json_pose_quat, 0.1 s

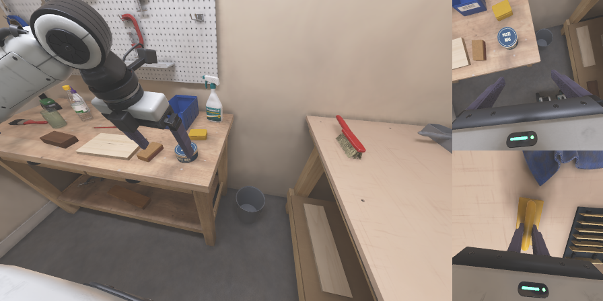R 284 -643 976, 0 0 -100, -100 9 0, 21. L 407 261 1119, 31 0 -95, 0 -100 0, 128. Base. Head 15 41. Camera 152 22 1379, 73 20 -65, 27 -96 0
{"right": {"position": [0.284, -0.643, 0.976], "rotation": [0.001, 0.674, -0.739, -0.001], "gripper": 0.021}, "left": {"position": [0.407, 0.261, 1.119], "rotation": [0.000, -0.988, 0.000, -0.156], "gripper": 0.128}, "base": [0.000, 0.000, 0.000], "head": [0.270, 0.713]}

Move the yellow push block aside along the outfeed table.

{"right": {"position": [0.285, -0.643, 1.003], "rotation": [0.001, 0.675, -0.738, 0.000], "gripper": 0.016}}
